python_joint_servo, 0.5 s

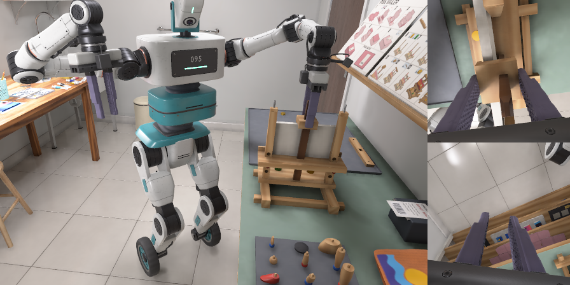R joints 152 88 -114 121 -70 114 -157, 313 -394 1079, 13 3 -99, -25 97 0, 30. L joints 118 24 -115 67 -61 89 88, 559 177 1024, 0 -1 -100, 76 -64 0, 57. Torso joints 327. Base. Camera 1132 -604 1379, -73 52 -44, 57 82 3
right.servo_j([2.659, 1.530, -1.992, 2.117, -1.217, 1.981, -2.736])
right.gripper.move(0.030)
left.servo_j([2.055, 0.414, -2.002, 1.174, -1.073, 1.548, 1.528])
left.gripper.move(0.057)
torso.move(0.327)
base.move(0.000, 0.000, 0.000)

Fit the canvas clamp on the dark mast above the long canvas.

left.servo_j([2.051, 0.416, -2.003, 1.179, -1.077, 1.542, 1.531])
left.gripper.move(0.072)
